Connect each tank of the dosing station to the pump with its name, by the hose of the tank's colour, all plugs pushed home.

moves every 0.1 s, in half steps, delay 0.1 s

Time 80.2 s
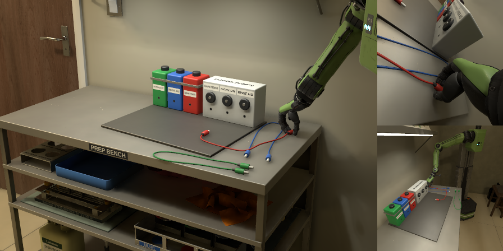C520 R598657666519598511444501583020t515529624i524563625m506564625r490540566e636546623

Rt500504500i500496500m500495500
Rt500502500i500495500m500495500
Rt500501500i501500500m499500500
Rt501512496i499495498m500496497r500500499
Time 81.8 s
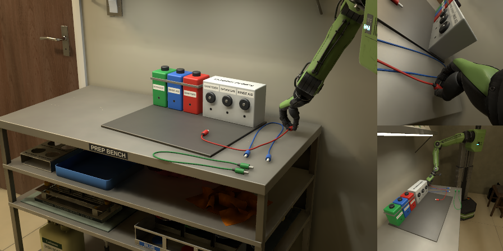C520 R598651666522596515446500584010t515534624i524559625m507559624r490541557e633540625

R409478463504476499500t502520493i498490496r500501499
R405484458502472500500r500501499
R405490460498468502500
R408496469495466505500
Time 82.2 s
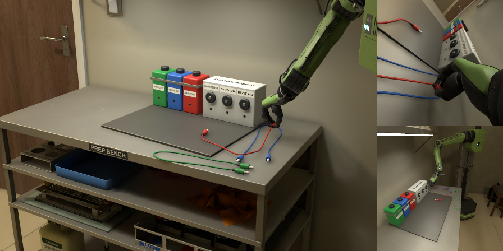C520 R579647659519596521432497573010t515534624i524559625m506559625r490543556e626538627

R411498490495466507500
R413500510498466512500t503522491i498489496
R419504527500466514500
R425506534501468516500t503524490i498488496m499489495
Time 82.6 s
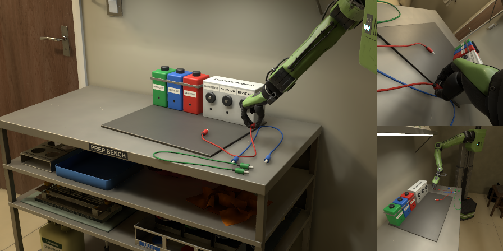C520 R560647658508597523416494554010t515534624i524559625m506559625r490543555e626545626

R434514530503474519500t503527488i497486494m499488494
R442524521505482517500t504528488i497485494m499487494
R458532509506492513500
R471532501505498507500
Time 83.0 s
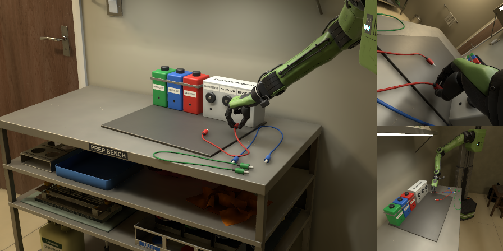C520 R548649663494597525410484539010t515535624i523560625m506559625r490543555e624559620

R484522497t503525489i498487495m500489495
Rt502519492i499490496m500492496
hold
hold
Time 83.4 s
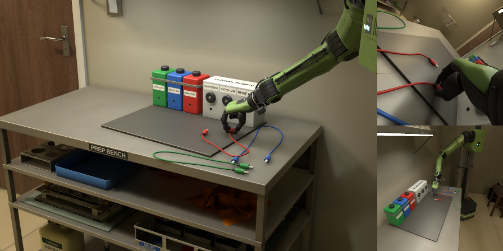C520 R544654663490596527410480538010t515534624i523559625m506559625r490543555e622567615

hold
Rt501510497i499495498m500496498
Rt500501500i499500500m500500501
Rt500499500i500502500m500501500
Rt500497500i500503500m500502500
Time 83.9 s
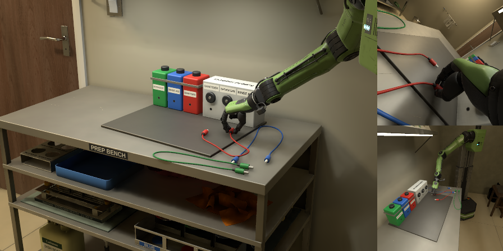C520 R544654663490596527410480538012t515533624i524560625m507560625r490543555e622567615

Rt500496500i500503500m500504499
Rt500492500i500508500m500508500r500499503
Rt501482500i500514500m500515500r500498506
Rt501481500r500497507
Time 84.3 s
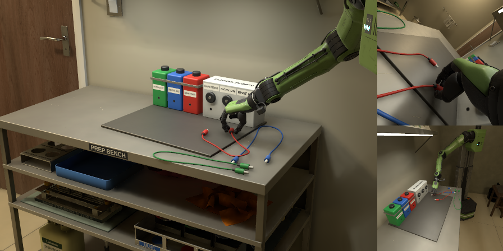C520 R544654663490596527410480538020t514530624i524565625m507565625r490543556e622567615

Rt502482500r500498506
Rt502486500r500500505
hold
Rt502491501
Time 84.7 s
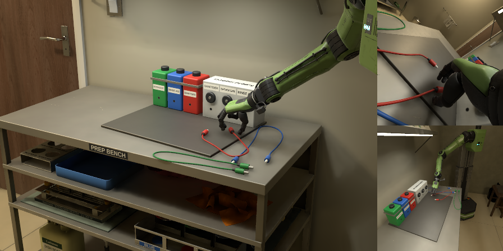C520 R544653663490596527410480538047t514515623i524576625m507577625r490540564e622567615

Rt502493501r500500501
hold
R501492504t503495501
R501466504498500498500t503496502
R493452505496510501500t501502501
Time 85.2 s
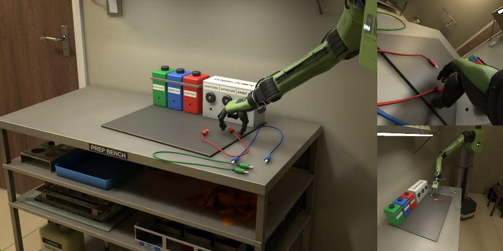C520 R544653662491596527410480538052t515510624i524577625m507577625r490540566e623565616

R485456504493528505500t499507500
R483464503490542511500t498507499
R481464505492548515500
R485466506491550517500
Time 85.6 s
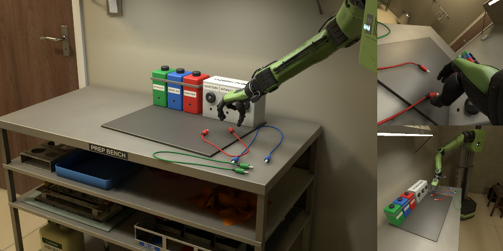C520 R542644663491597524419480554048t516514625i524577625m507577625r490540566e622557621

R485462504493550519500t500501500
R489460502494550521500
R492460501496550524500
R494462499496550524500
